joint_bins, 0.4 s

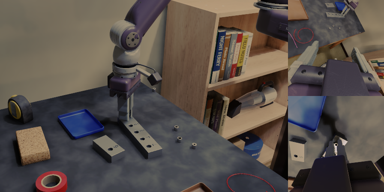R joints 14 77 2 58 0 44 51, 570 -312 857, -2 0 -100, -90 -43 1, 11. L joints 10 18 44 125 -66 -59 17, 363 63 1027, 42 -72 -55, -68 -65 33, 94. Torso joints 803. Camera 1071 252 1302, -63 -63 -46, -72 69 5

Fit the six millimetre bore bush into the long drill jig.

128 131 128 125 128 128 128 1 128 128 128 128 128 128 128 255 128
